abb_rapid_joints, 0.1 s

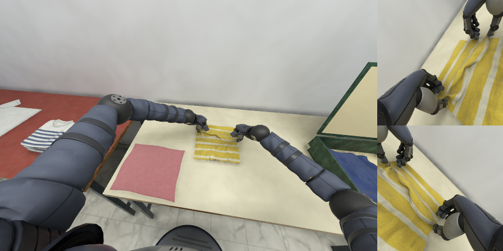R joints 48 36 -58 85 32 -53 35, 653 -188 30, 11 0 -99, 97 20 11, 21, tips 15 29 124, 21 65 125, 4 65 125, -13 66 122, -28 67 110. L joints 87 14 -123 67 61 -24 51, 684 34 31, 11 1 -99, -86 51 -9, 21, tips 15 -29 125, 21 -65 125, 4 -65 125, -13 -65 122, -27 -67 109. Torso joints 701. Base. Head 10 45. Camera 130 14 614, 70 12 -71, 17 -99 0
T_ROB_R: MoveAbsJ [47.6,36.3,-58.1,85.2,32.3,-53.3,35.4], vmax, fine, tool0;
T_ROB_R: g_MoveTo 20.9;
T_ROB_R: Set_thumb [14.9,29.0,124.3];
T_ROB_R: Set_index [21.3,64.9,124.9];
T_ROB_R: Set_middle [4.0,64.9,125.0];
T_ROB_R: Set_ring [-12.7,65.5,121.8];
T_ROB_R: Set_little [-27.8,67.4,109.6];
T_ROB_L: MoveAbsJ [87.5,14.0,-123.1,66.6,60.8,-23.8,51.5], vmax, fine, tool0;
T_ROB_L: g_MoveTo 21.0;
T_ROB_L: Set_thumb [15.1,-28.8,124.6];
T_ROB_L: Set_index [21.0,-64.6,125.5];
T_ROB_L: Set_middle [3.7,-65.0,125.0];
T_ROB_L: Set_ring [-12.7,-65.1,121.7];
T_ROB_L: Set_little [-27.2,-67.0,109.2];
Set_torso [700.5];
Set_base [0.0,0.0,0.0];
Set_head [9.9,45.0];

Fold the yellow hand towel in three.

T_ROB_R: MoveAbsJ [47.8,36.4,-58.0,85.2,33.4,-53.7,35.1], vmax, fine, tool0;
T_ROB_R: g_MoveTo 28.6;
T_ROB_R: Set_thumb [14.9,24.0,124.3];
T_ROB_R: Set_index [21.3,68.9,124.9];
T_ROB_R: Set_middle [4.0,68.0,125.0];
T_ROB_R: Set_ring [-12.7,69.5,121.8];
T_ROB_R: Set_little [-27.8,71.4,109.6];
T_ROB_L: MoveAbsJ [87.9,14.2,-123.1,67.0,61.3,-24.0,51.3], vmax, fine, tool0;
T_ROB_L: g_MoveTo 28.1;
T_ROB_L: Set_thumb [15.1,-24.8,124.6];
T_ROB_L: Set_index [21.0,-69.6,125.5];
T_ROB_L: Set_middle [3.7,-69.0,125.0];
T_ROB_L: Set_ring [-12.7,-70.1,121.7];
T_ROB_L: Set_little [-27.2,-72.0,109.2];
